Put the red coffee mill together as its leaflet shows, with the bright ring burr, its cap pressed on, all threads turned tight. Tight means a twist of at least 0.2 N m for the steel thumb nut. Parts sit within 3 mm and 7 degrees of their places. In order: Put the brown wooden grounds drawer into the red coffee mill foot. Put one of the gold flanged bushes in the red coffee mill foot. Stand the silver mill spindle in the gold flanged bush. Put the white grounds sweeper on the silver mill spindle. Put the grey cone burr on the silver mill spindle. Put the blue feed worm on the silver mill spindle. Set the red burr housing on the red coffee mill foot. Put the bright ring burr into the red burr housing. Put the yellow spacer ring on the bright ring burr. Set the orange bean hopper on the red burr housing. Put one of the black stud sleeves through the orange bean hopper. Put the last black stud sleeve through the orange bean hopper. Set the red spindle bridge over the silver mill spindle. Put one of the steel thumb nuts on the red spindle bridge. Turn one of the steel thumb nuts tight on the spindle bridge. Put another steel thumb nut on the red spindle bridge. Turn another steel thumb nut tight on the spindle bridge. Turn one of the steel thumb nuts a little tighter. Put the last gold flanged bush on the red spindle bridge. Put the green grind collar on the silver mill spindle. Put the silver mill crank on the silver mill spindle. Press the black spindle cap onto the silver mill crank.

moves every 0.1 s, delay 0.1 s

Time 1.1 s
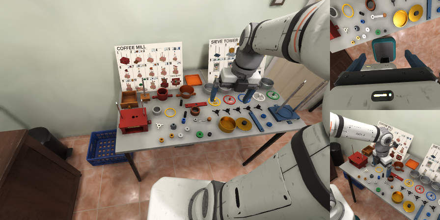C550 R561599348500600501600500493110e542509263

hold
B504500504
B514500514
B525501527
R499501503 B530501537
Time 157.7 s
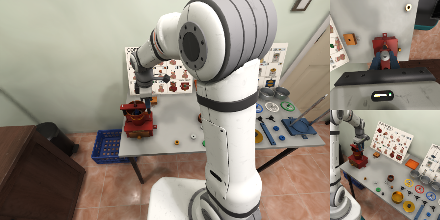C550 R481628369500600501488501401024e520519301

R500500500500552500500
R500500500500539500500
R500500500500522500500
hold
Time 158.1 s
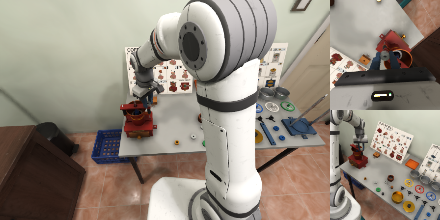C550 R481628369500600501428500431024e520519301

hold
hold
R500500500500500500510
R500500500500500500509
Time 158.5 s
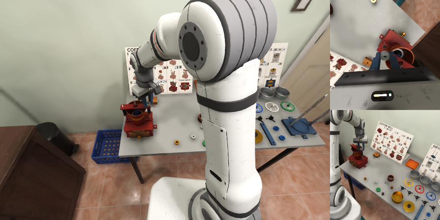C550 R481628369500600501427500431032e520519301

hold
hold
R500499500500493500500
R500499500500481500500
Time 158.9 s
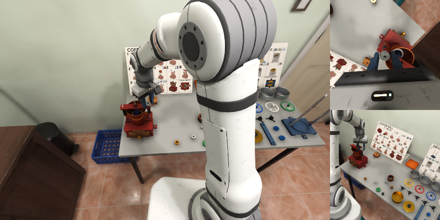C550 R481628369500600501429500429033e520519301

R500499500500465500500
R500500499500450500500
R500500500500440500500
R500500500500436500500
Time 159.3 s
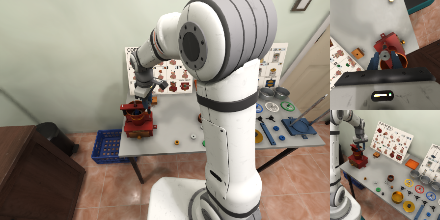C550 R481628368500600501484501401033e520519301

R500500500500435500500
R500500500500435500500
R500499500500435500500
R500499500500435500500
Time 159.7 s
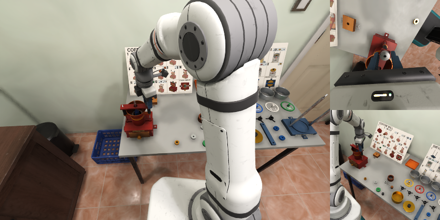C550 R481628369500600501575501434033e520519301

R500500500500435500500
R500500500500435500500
R500500500500436500500
R501500499500436500500
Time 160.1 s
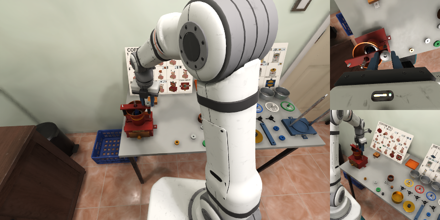C550 R481628369499600501600501506033e520519301

R501500499500435500500
R500499500500435500500
R500499500500435500500
R500500500500435500500
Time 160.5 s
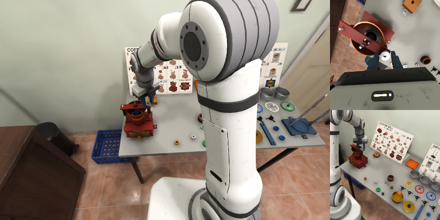C550 R481628368499600501548500588033e520519301

R500500500500435500500
R500500500500436500500
R500500500500436500500
R500500500500435500500
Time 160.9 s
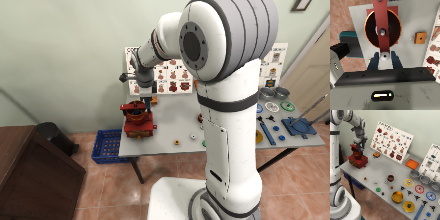C550 R481628368499600500462499592033e520519301

R500499500501435500500
R500499500501435500500
R500499500501435500500
R500500500500435500500
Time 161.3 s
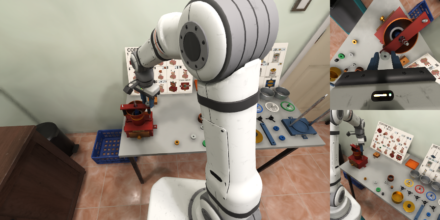C550 R481628369499600501407499538033e520519301

R500500500500442500500
R500500500500454500500
R500500500500470500482
R500500500500486500500
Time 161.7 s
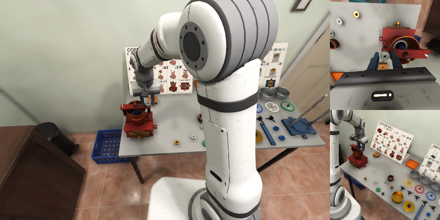C550 R481628369500600501404500471027e520519301

hold
hold
R500500500500507500500
R500500500500519500500
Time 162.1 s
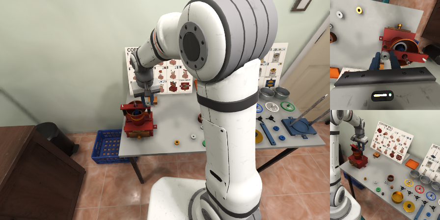C550 R481628369500600501403500475026e520519301

R500500500500535500500
R500500500500551500500
R500500500500560500500
R500500500500564500500
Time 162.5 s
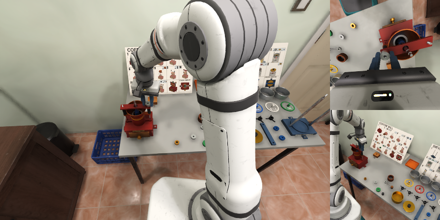C550 R481628369499600501410499544026e520519301

R500500500500565500500
R500500500500565500500
R500500500500565500500
R500500500500565500500
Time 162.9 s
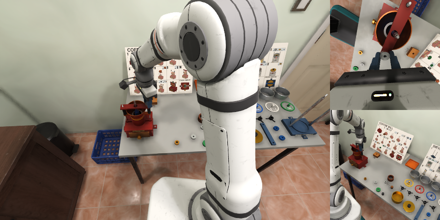C550 R481628369499600501468499595026e520519301

R500500500500565500500
R500500500500565500500
R500500500500564500500
R500500500500564500500
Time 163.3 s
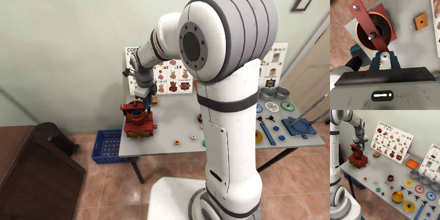C550 R481628369499600501554500584026e520519301

R500500500500565500500
R500500500500565500500
R500500500500565500500
R500500500500565500500
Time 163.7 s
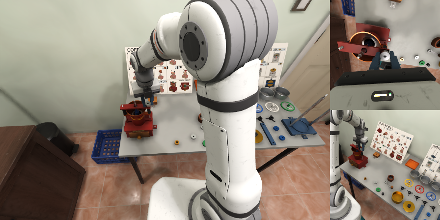C550 R481628369499600501599501510026e520519301

R500500500500565500500
R500500500500565500500
R500500500500565500500
R500500500500565500500
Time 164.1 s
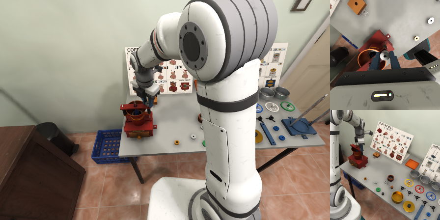C550 R481628369500600501570501429026e520519301

R500500500500565500500
R500500500500565500500
R500500500500564500500
R500500500500564500500
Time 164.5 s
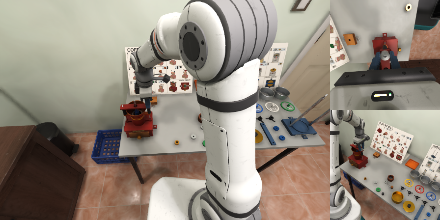C550 R481628369500600501488501401026e520519301

R500500500500558500500
R500500500500547500500
R500500500500530500500
R500500500500514500500
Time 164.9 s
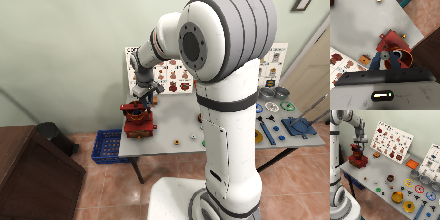C550 R481628369500600501430500429026e520519301

hold
hold
R500500500500500500510
R500500500500500500508
hold
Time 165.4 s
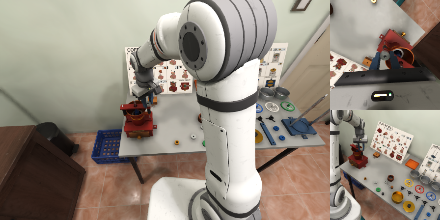C550 R481628369500600501427500431027e520519301

hold
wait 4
R501491499
R501482499500498500500
R505474498500492500500
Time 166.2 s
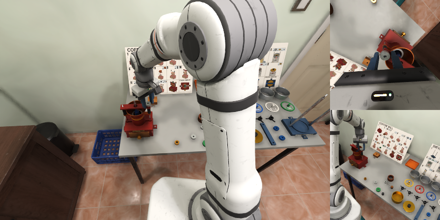C550 R481626368500600501428500431034e521518300

R510476497500485500505
R519489495500474500500
R525505493500464500500
R531520491500456500500
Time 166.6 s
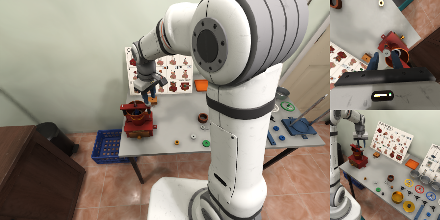C550 R486619367500600501448501414039e525515295

R533528490500451500500
R535531489500449500500
R535532490500448500500
R535532490500449500500
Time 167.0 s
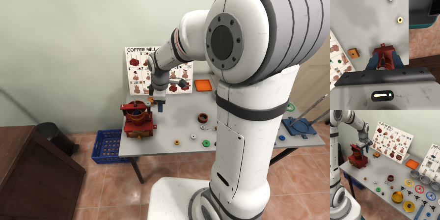C550 R501632363499600501522501402039e529515296

R535532490500449499500
R534532490500448499500
R534532490500448500500
R535532490500449500500
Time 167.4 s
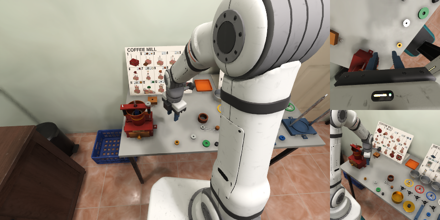C550 R514644360500600501575501434039e531517301

R535532489500449500500
R535531489501448499500
R534531490501449499500
R532529491500453499500
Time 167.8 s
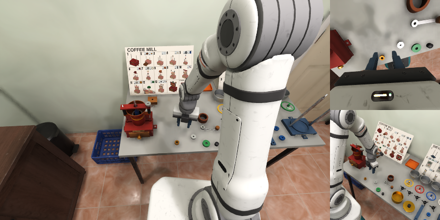C550 R529658355500600502600500507039e536520308

R528526492500458500500
R521519493500468500500
R515513495500478499500
R508507498500488499500
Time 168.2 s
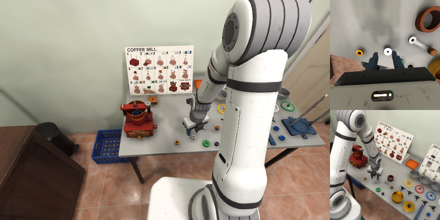C550 R538666353499600501588500548039e540523315

R503503499500494500500
R501500500500498500500
hold
hold
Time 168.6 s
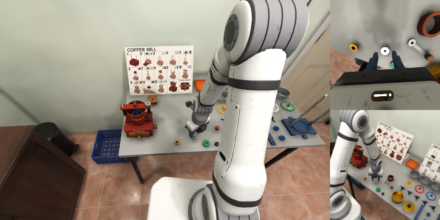C550 R540668352500600501583499556039e540524316

hold
R500508500
R500516500
R500521500
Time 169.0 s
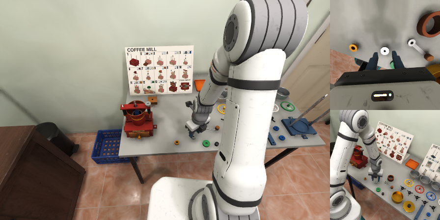C550 R540670353500600501583499555039e540526319

R500518500
R500511499
hold
hold
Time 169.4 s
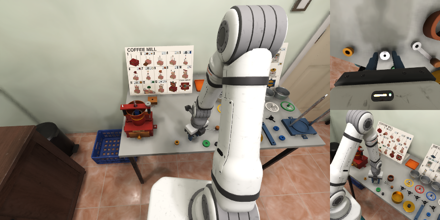C550 R540676352500600501583499555039e540529324

hold
R500500500500500500477
hold
hold
hold
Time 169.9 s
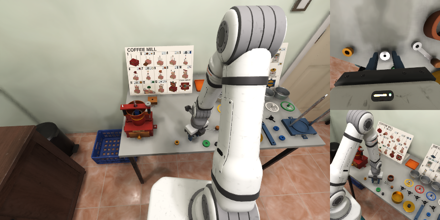C550 R540676352500600501583499555026e540529324

hold
hold
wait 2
R494492501500495500500
R487483502500488500500
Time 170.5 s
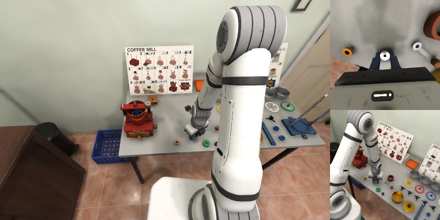C550 R539675352500600501582500557026e539529323

R478471504500479500500
R472462505500472500500
R467455506500468500500
R465453506500465500500
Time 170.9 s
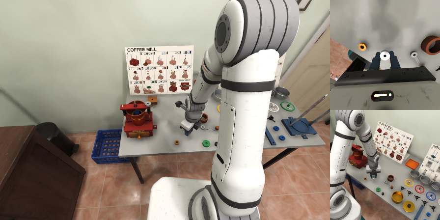C550 R527658354500600501552499585026e535521310

R463453506500463500500
R462454507500462501500
R460456507499461501500
R458458508499459500500
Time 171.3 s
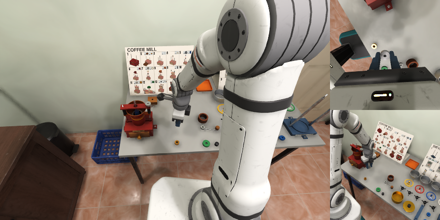C550 R511640357500600501501499600026e531515297

R456460508500456500500
R454462508500454501500
R452465508500452501500
R449469509500450500500
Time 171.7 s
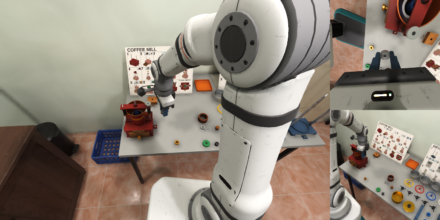C550 R492625360500600501440499580026e528514292

R447472510500448500500
R447475510500447500500
R447477510500447501500
R447479509500447501500
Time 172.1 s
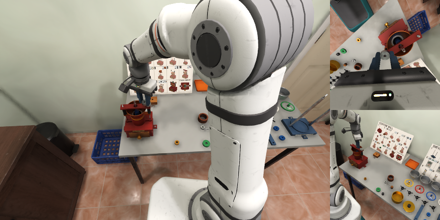C550 R471615363500600501402500519026e520516294

R449482509500449501500
R453488509500453500500
R463502507500462500500
R474515504500473500500
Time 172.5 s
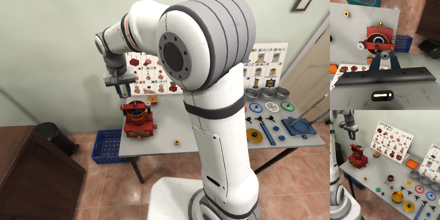C550 R453612366500600501408500460026e511521299

R486522502500486501500
R494520501500494501500
R499514501
hold
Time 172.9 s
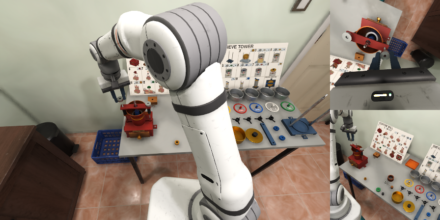C550 R451619367499600501412500452026e507524303

hold
R501500499
hold
hold
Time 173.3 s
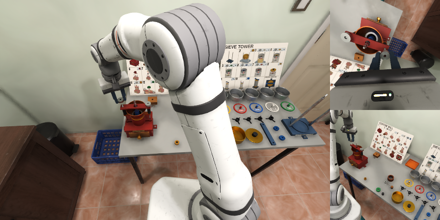C550 R451619367499600501412500452026e507524303

hold
R500507500
R500514500
R500516500
R500512500
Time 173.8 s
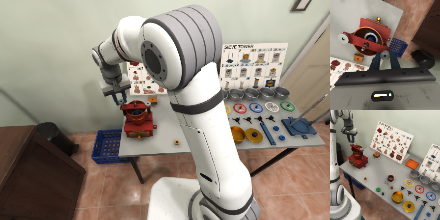C550 R451624367499600501412500452026e506525304

R500510500
R500509500
hold
R500502500
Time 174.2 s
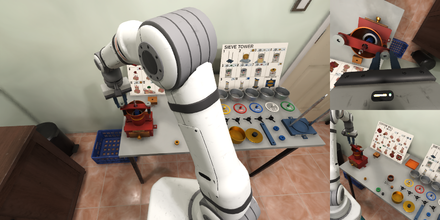C550 R451627367499600501412500452026e505525305

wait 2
R500502500500513500500
R500502500500527500500
R500502500500544500500
R500502500500556500500
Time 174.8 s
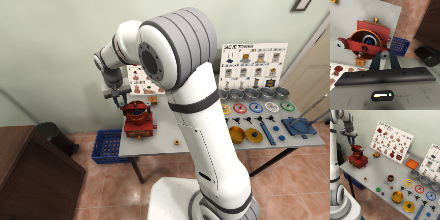C550 R451627367499600501403499474026e505525305

R500502500500564500500
R500502500500566500500
R500502500500566500500
R500502500500565500500
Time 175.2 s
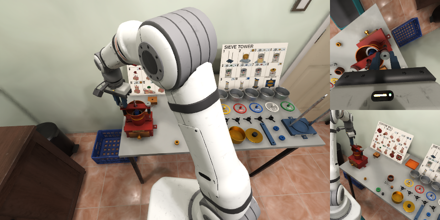C550 R451627367499600501424499565026e505525305

R500502500500565500500
R500502500500565500500
R500502500500566500500
R500502500500566500500
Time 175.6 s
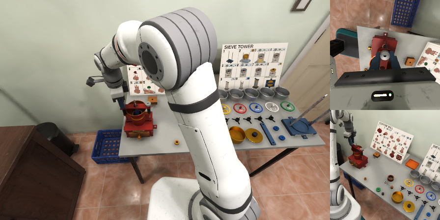C550 R451627367500600501503499600026e505525305

R500502500500566500500
R500502500500565500500
R500502500500565500500
R500502500500566500500
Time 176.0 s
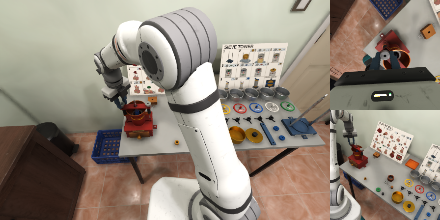C550 R451627367499600501573500568026e505525305

R500502500500566500500
R500502500500566500500
R500502500500565500500
R500502500500565500500
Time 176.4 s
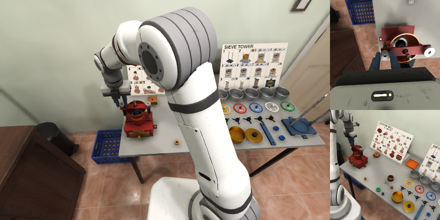C550 R451627367499600501597501475026e505525305

R500502500500566500500
R500502500500566500500
R500502500500565500500
R500502500500565500500
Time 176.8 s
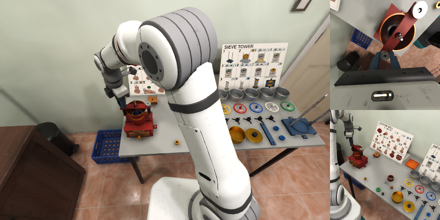C550 R451627367499600501541501409026e505525305

R500502500500566500500
R500502500500564500500
R500502500500553500500
R500502500500539500500
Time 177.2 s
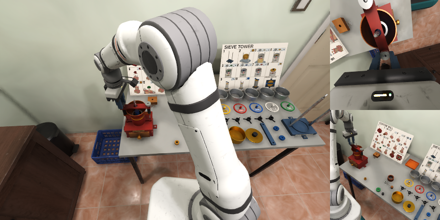C550 R451627367499600501466501406026e505525305

R500502500500522500500
hold
R500502500500502500500
hold
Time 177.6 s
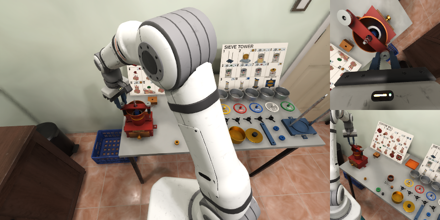C550 R451627367499600501442500418025e505525305

hold
R500502500500501500510
R500502500500501500508
hold
hold
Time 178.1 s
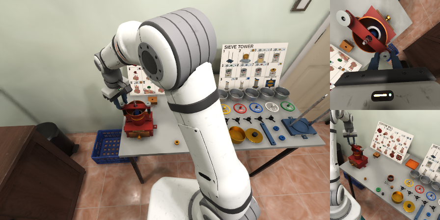C550 R451627367499600501442500419033e505526305

R500499500500493500500
R500499500500481500500
R500500500500465500500
R500500499500450500500
